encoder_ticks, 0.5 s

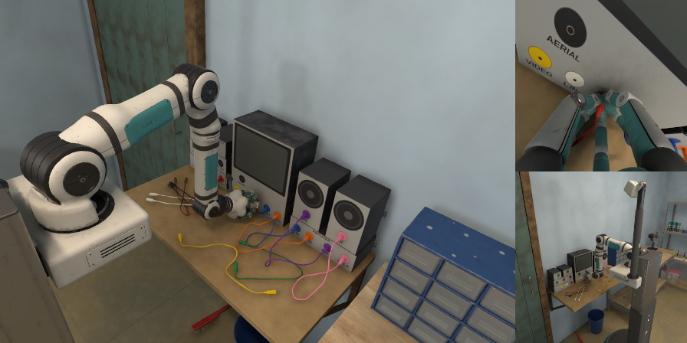R joints -6 71 111 6 -66 108, 659 41 46, 90 0 -43, -13 -95 -27, 7, tips 0 -10 146, 10 -3 146, 6 9 146, -7 11 147, -12 -4 146. Torso joints 894. Base. Camera -96 -623 853, 63 55 -55, 69 -72 7
1978,2856,3306,2117,1294,3274,7,0,-10,146,10,-3,146,6,9,146,-7,11,147,-12,-4,146,894,0,0,2048

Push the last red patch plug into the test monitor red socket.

1980,2857,3289,2115,1310,3273,25,0,16,128,-22,7,117,-13,-19,117,14,-19,117,23,7,117,893,0,0,2048
